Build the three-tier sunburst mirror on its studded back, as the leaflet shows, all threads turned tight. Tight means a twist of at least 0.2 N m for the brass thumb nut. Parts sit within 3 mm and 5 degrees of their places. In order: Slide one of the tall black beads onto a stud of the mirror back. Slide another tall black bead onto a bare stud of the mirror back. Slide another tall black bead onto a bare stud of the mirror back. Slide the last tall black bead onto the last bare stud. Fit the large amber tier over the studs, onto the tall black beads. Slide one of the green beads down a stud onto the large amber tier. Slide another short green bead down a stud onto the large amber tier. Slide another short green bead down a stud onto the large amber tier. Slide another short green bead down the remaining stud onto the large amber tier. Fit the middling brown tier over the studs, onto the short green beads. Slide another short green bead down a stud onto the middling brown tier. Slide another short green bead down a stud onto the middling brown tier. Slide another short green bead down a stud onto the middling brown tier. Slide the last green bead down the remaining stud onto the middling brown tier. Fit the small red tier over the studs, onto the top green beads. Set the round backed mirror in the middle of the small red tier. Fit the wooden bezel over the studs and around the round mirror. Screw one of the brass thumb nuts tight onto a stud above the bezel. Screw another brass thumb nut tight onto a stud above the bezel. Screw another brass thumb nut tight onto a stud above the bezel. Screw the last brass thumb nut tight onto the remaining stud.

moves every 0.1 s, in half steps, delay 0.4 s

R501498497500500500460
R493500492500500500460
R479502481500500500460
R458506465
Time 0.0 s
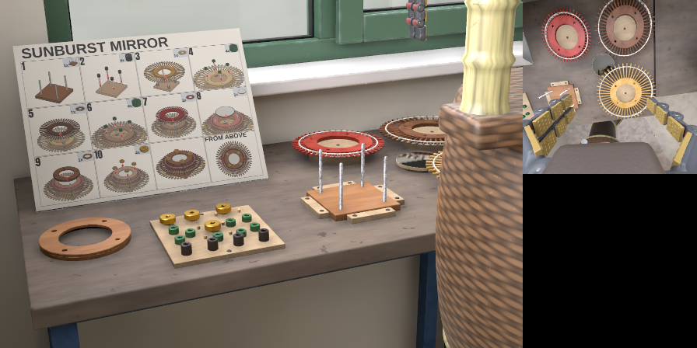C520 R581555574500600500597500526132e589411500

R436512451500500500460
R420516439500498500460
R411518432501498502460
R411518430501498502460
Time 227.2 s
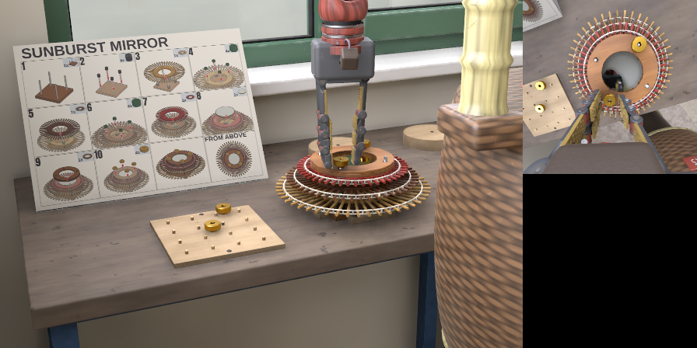C520 R527591528500600500599500517033e553425497

R504498499500386500500
R502498499500386500500
R501496497500386500500
R501496497501386502500
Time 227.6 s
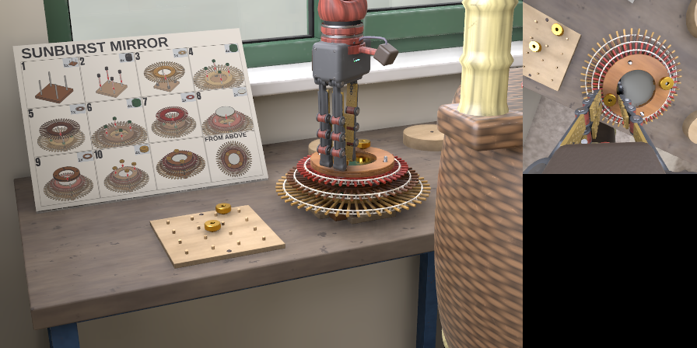C520 R527591528500600500555500584033e553425497

R504496499501386502500
R504498499502386499500
R502496499502386499500
R501498497500386500500
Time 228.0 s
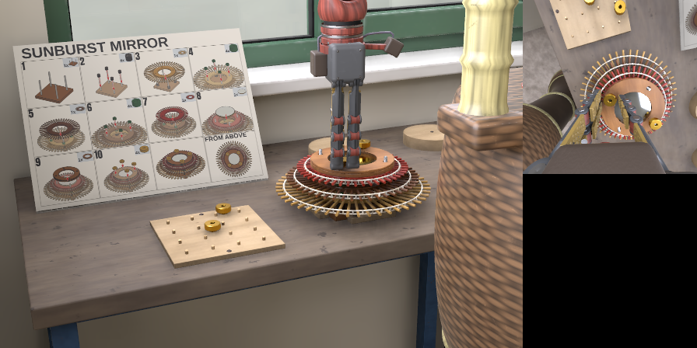C520 R527592528500600500486500599033e553425497

R502496499500386500500
R502496499500386500500
R502496499501392502500
R501498497501430502500
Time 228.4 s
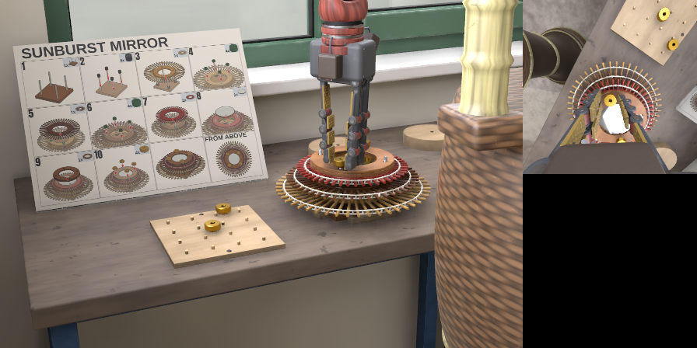C520 R527592528500600500413500549033e553425497

hold
hold
R504496499
R504496499500500500484
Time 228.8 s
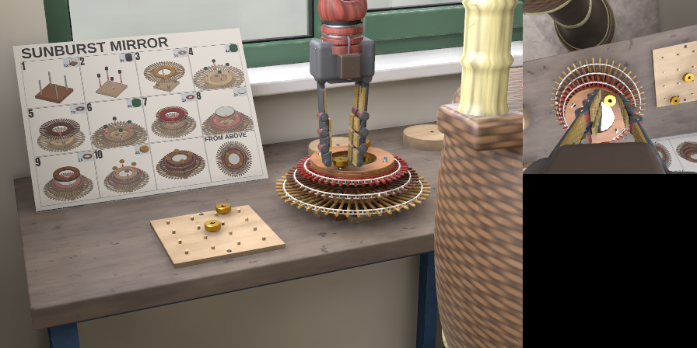C520 R527591528500600500402500480033e553425497

hold
R502496499500502500500
R502498499500506500500
R502498499500514500500
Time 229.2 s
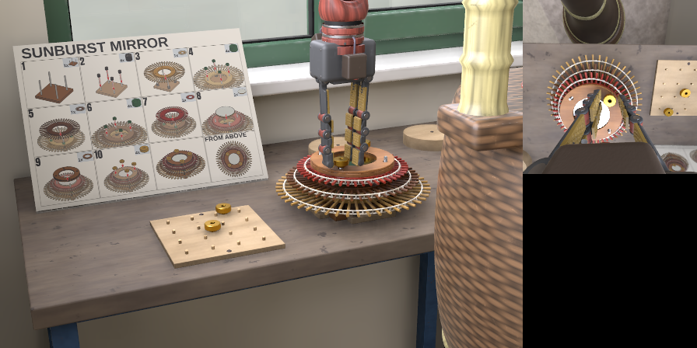C520 R527592528499600500408499460033e553425497

R501498497500548500500
R501496497500588500500
R504496499500610500500
R504496499500614500500
R504496499500614500493
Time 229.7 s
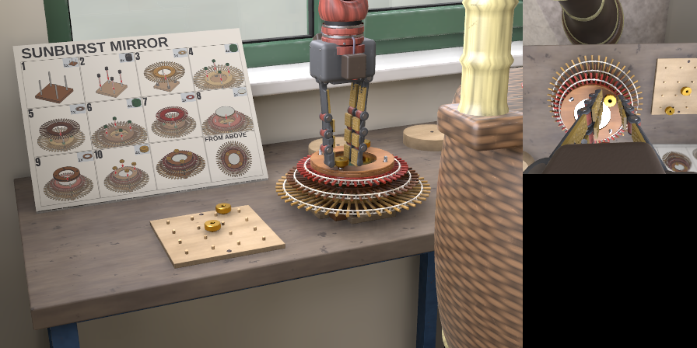C520 R527592528499600500407499465025e553425497

R502496499500614500504
R502496499500614500500
R502496499500614500500
R504496499498614501500
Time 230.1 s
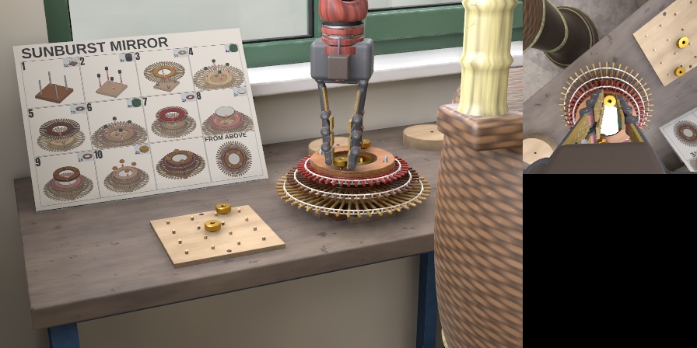C520 R527592528499600500406499533023e553425497

R503496497498614501500
R503496497500614500500
R503496497500614500500
R501496497498616501500
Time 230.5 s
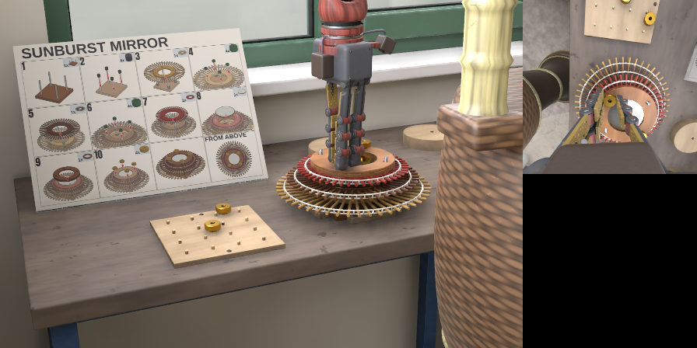C520 R527592528500600500460500591023e553425497

R501496497498616501500
R502496499500614500500
R502496499501614502500
R502496499501614502500
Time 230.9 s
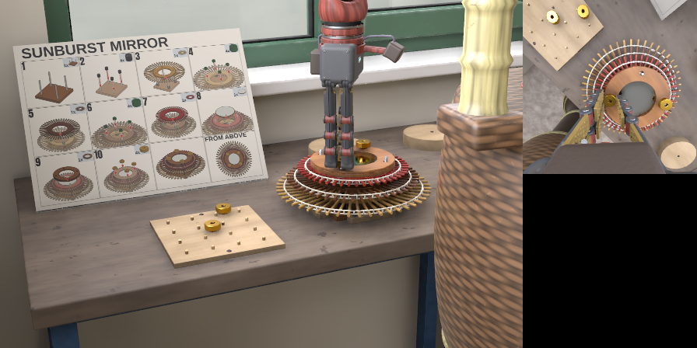C520 R527592528500600500539500592023e553425497

R502496499501614502500
R502496499498614501500
R502496499499614503500
R501496497501614502500
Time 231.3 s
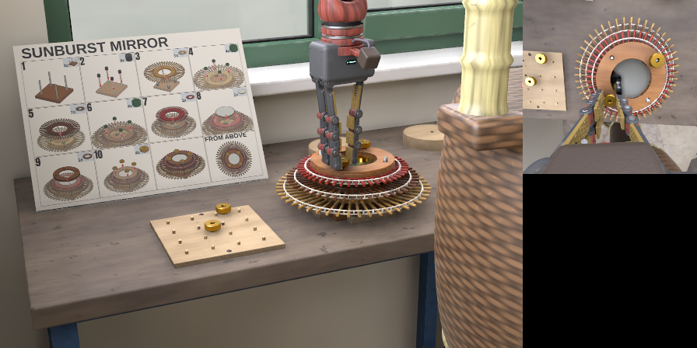C520 R527592528500600500594500534023e553425497

R501496497500614500500
R502496499500614500500
R502496499500614500500
R504494499500614500500
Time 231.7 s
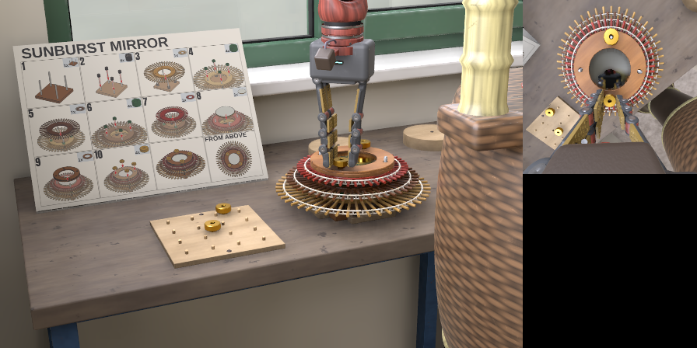C520 R527592528500600499589500455023e553425497

R504494499500614500500
R502496499500616500500
R502496499500608500500
R502496499500568500500
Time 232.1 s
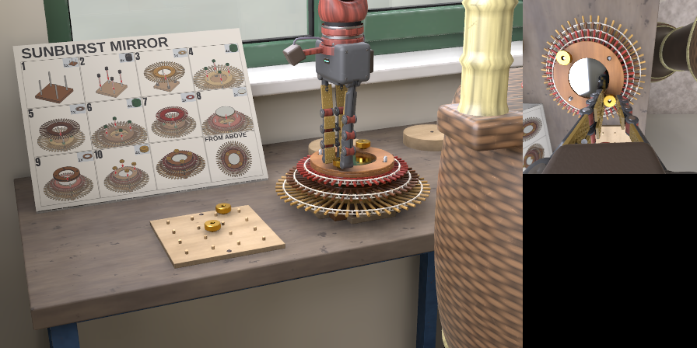C520 R527592528500600500528500404023e552425498

R502496499500528500500
hold
hold
R502494499501498502510
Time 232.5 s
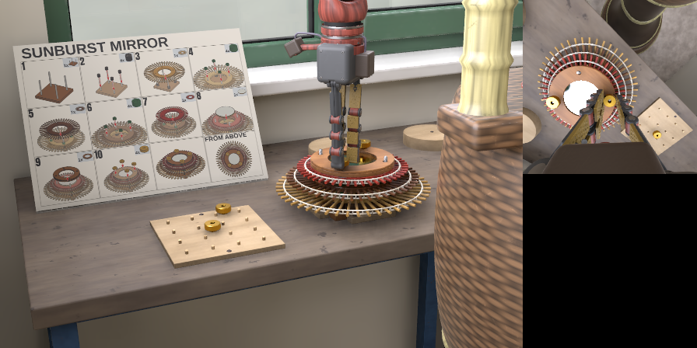C520 R527592528500600500450500413023e552425498

R502494499501490502500
R502496499500452500500
R502496499500412500500
R503496497500390500500
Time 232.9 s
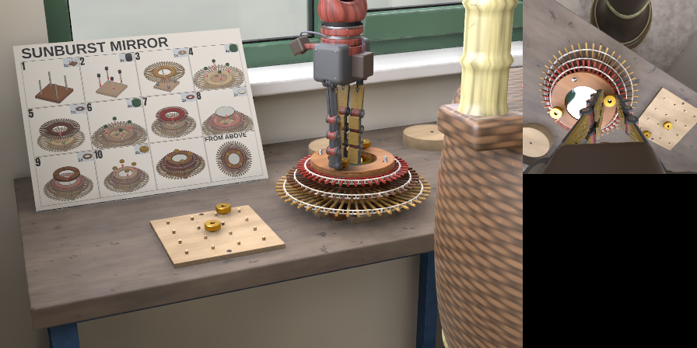C520 R527592528500600500440500420023e552425498

R503496497500386500500
R503498497500384500500
R504498499500384500500
R504498499500384500500
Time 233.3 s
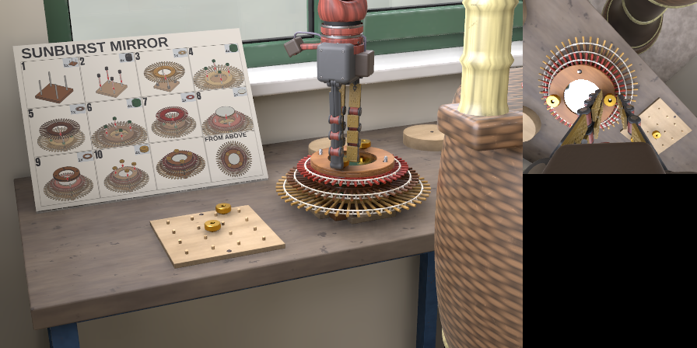C520 R526592528500600500468500405032e552425497

R502496499501386502500
R501496497501386502500
R503496497502386499500
R502498499502386499500
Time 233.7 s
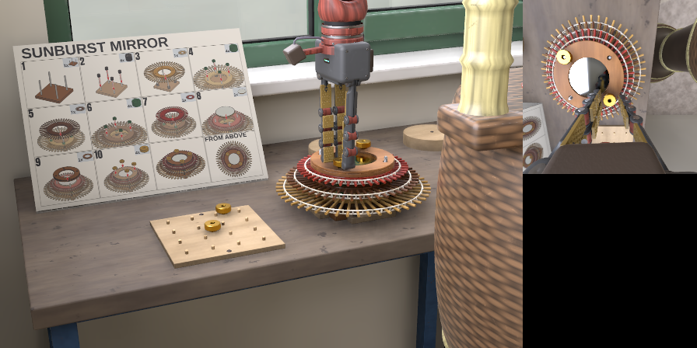C520 R527592528500600500548500412033e553425497

R502498499500384500500
R502496499500384500500
R502496499500386500500
R502496499500386500500
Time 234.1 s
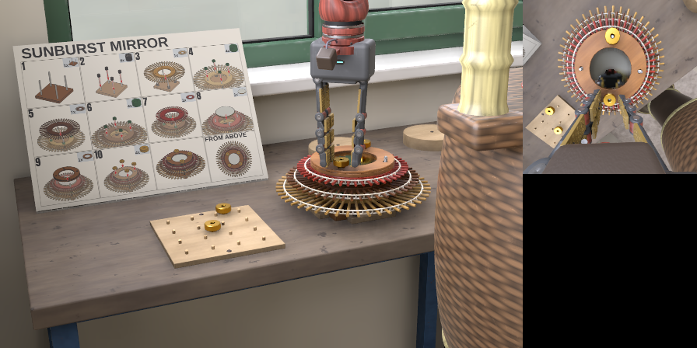C520 R527592527499600500597501476033e553425497

R502498499502386499500
R502496499502384499500
R503496497500384500500
R502496499500386500500
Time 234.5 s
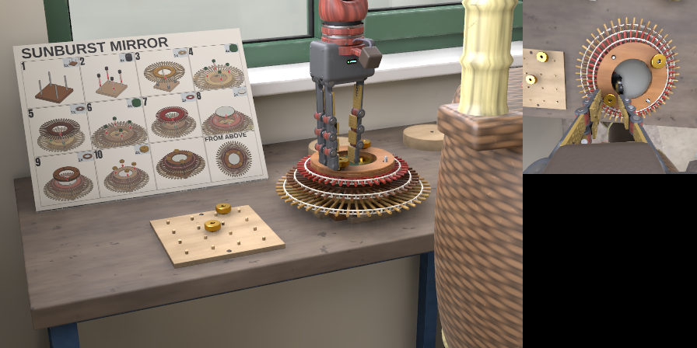C520 R527592528500600500584500555033e553425497

R502498499501386502500
R502498499501386502500
R503496497500386500500
R502496499502386499500
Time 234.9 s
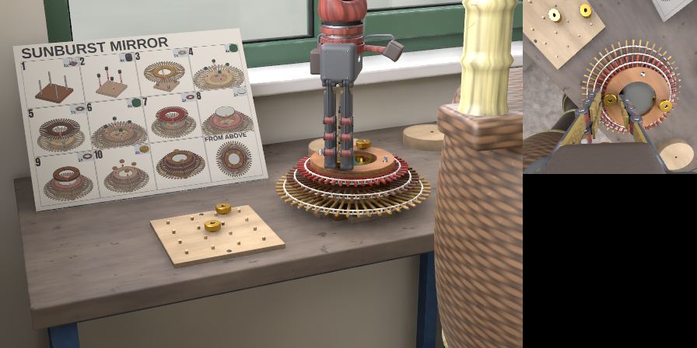C520 R527592528500600500516500599033e553425497

R502496499502384499500
R501498497500384500500
R501496497500386500500
R504496499501386502500
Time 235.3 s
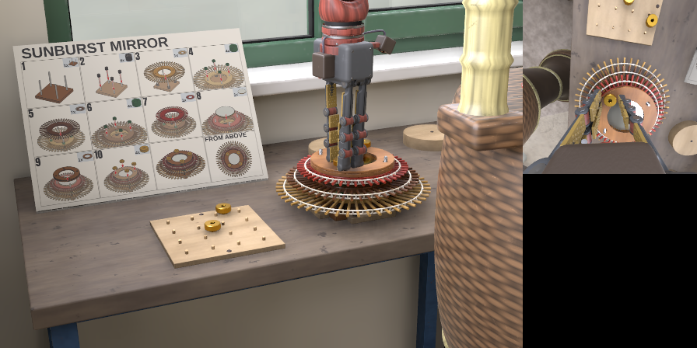C520 R527592528499600500439500580033e553425497

R504496499501392502500
R504498499500430500500
hold
hold
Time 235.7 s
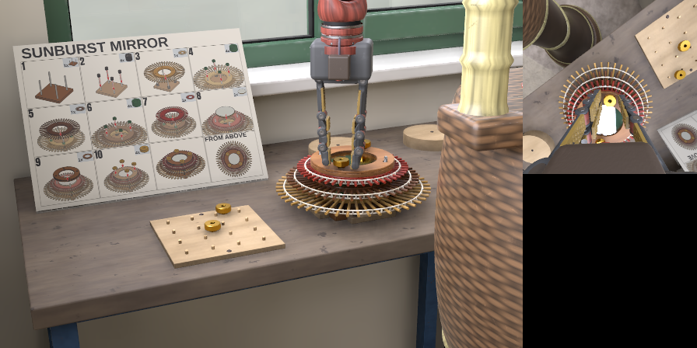C520 R527592528500600500402500519033e553426497

R501496497
hold
hold
R502498499500500500484
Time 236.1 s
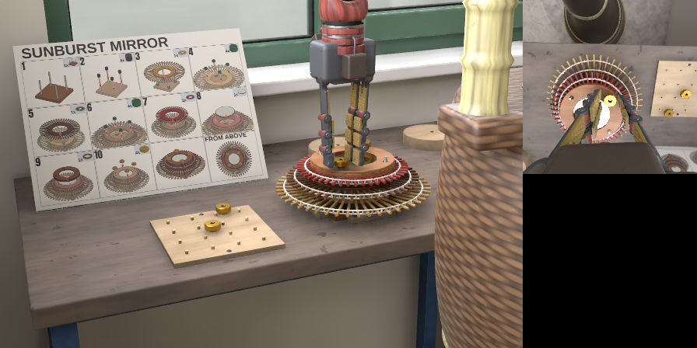C520 R527592528500600500409500459033e553426497

R502498499500502500500
R502496499500504500500
R504496499501512502500
R503496497501548502500
R503498497500588500500
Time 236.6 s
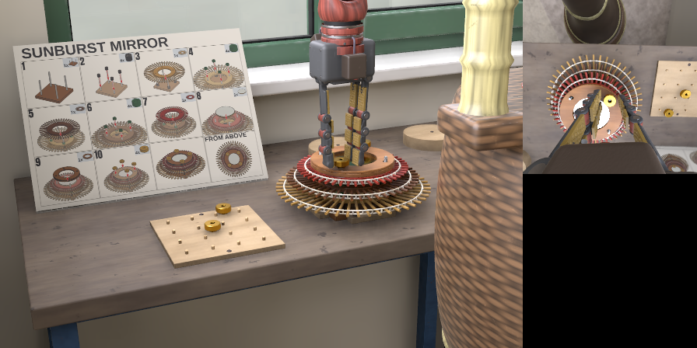C520 R527592528500600500409500459033e553426497

R503498497499610498500
R503498497500614500493
R501498497500614500504
R501498497498614501500
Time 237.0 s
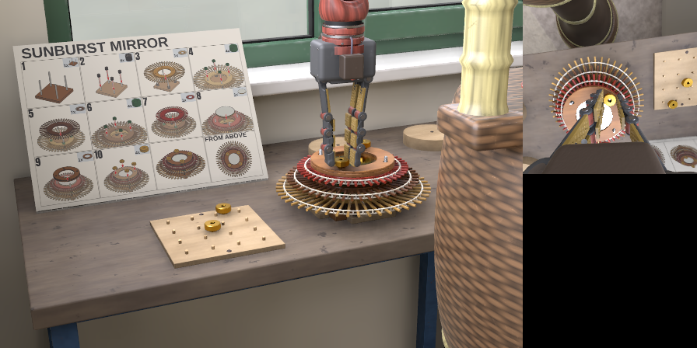C520 R527592528499600500402499482024e553425497

R502498499498616501500
R502498499498616501500
R502498499500614500500
R502498499500614500500
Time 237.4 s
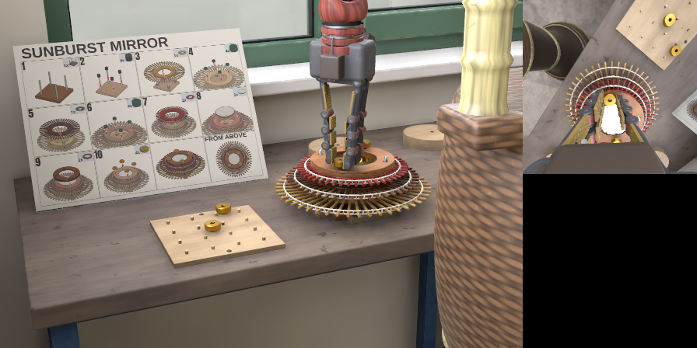C520 R527592528500600500419500559023e553425497

R502498499500614500500
R502496499500614500500
R502498499501614502500
R502498499501614502500
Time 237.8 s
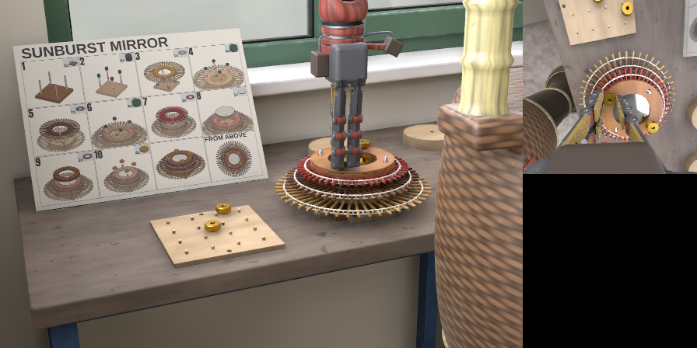C520 R527592528500600500478500598023e553425497

R502498499501614502500
R502498499498614501500
R503496501498614501500
R503496501500616500500
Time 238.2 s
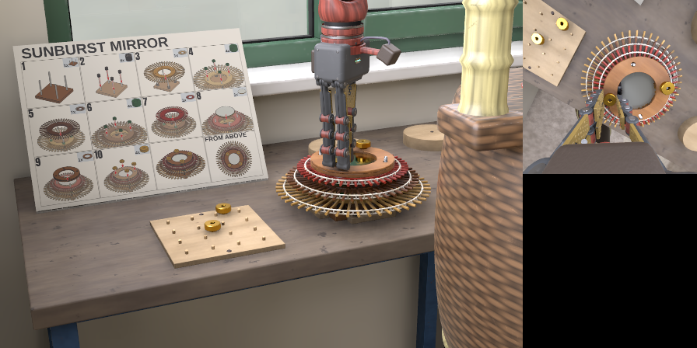C520 R527592527500600500564500577023e553425497

R502498499500614500500
R502498499501614502500
R502496499501614502500
R504496499500614500500
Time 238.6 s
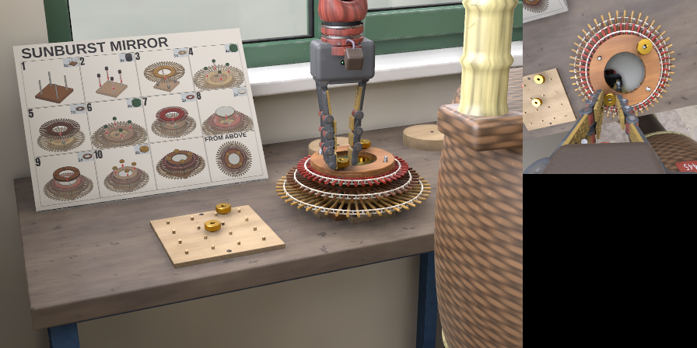C520 R527592528500600499600500506023e553425497

R504498499500614500500
R504498499500614500500
R504496499500614500500
R504496499500614500500
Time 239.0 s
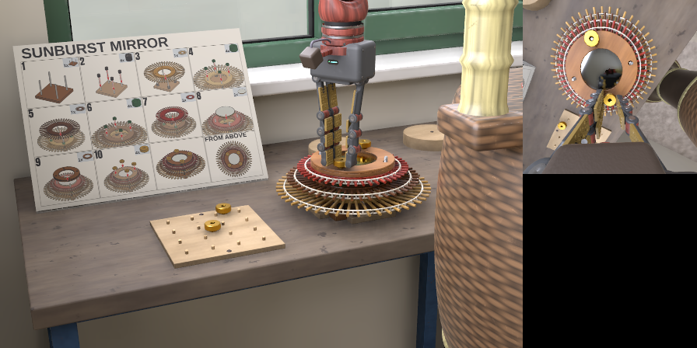C520 R527592528499600500572500431023e553425497

R504496499500616500500
R504496499500608500500
R503498497500568500500
R503498497500526500500
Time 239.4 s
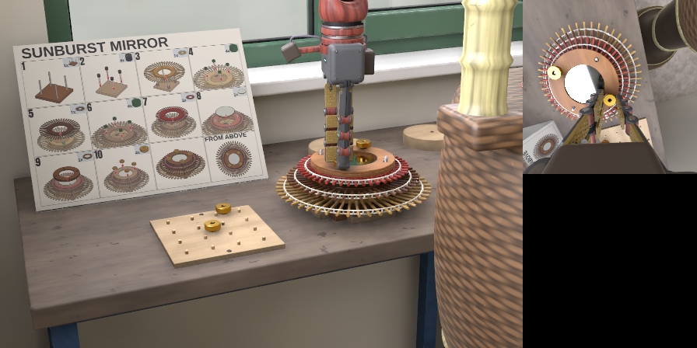C520 R527592528499600500499500400023e553425498

hold
hold
R503496497500500500510
R503496497500490500500
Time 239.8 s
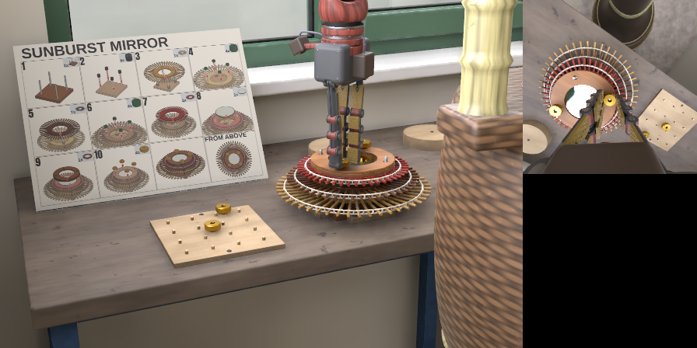C520 R527592528499600500442500419023e553425497

R503496497500452500500
R502496499500412500500
R502496499500390500500
R502496499500386500500
R502498499500386500500
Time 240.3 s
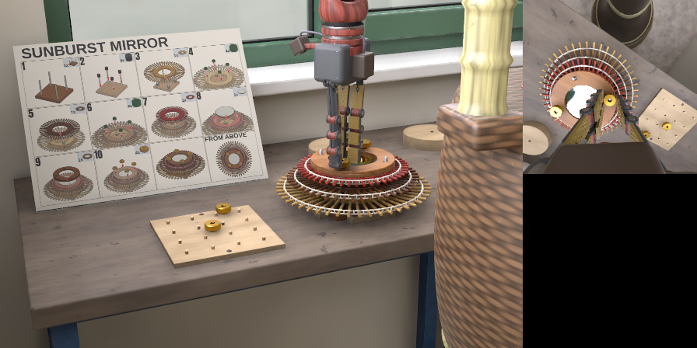C520 R527592528499600500442500419023e553425497

R502498499500386500500
R502498499502386499500
R502496499502386499500
R502496499500386500500
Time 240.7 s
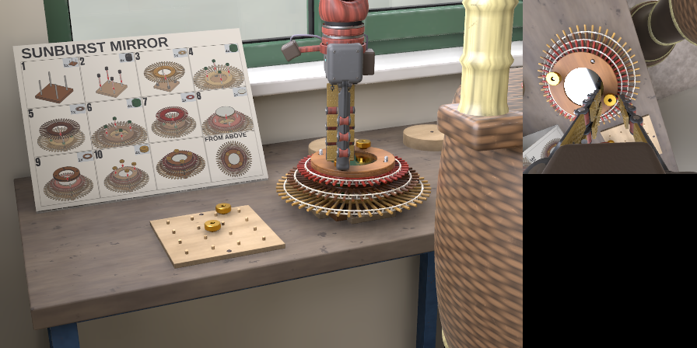C520 R527592528499600500510500401033e553425497

R502496499500386500500
R504496499500386500500
R503496497500386500500
R501498497500386500500
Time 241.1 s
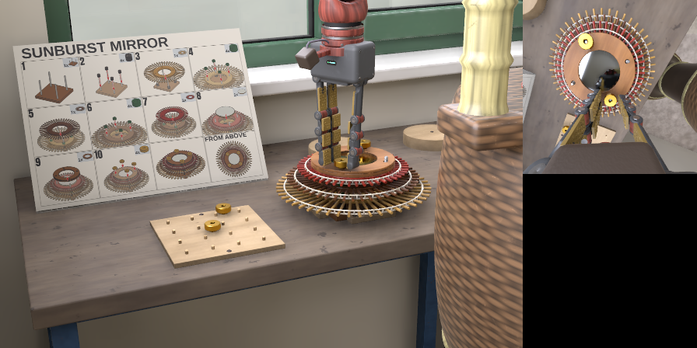C520 R527592528500600500580500439033e553425497

R502498499500386500500
R502496499502384499500
R502496499503384501500
R501496497500386500500
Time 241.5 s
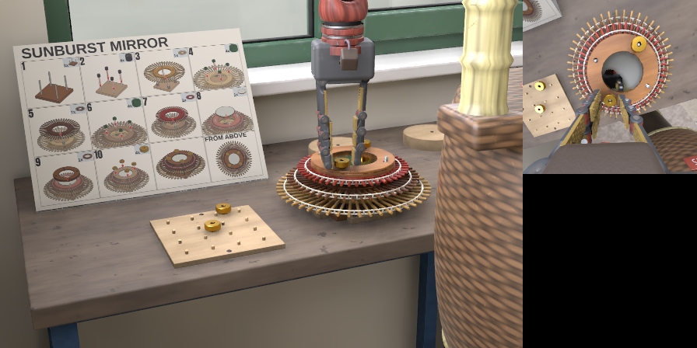C520 R527592528500600500599500517033e553425497

R504498499500386500500
R502498499500386500500
R502498499500386500500
R502496499502386499500
